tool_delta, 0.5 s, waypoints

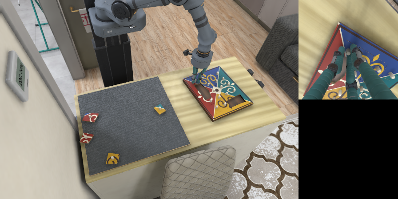R 267 885 791, 0 100 0, -12 0 99, 18. Base. Camera 921, 0 81 59, 100 0 0

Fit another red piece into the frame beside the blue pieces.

R501500490500500500512 B500499500
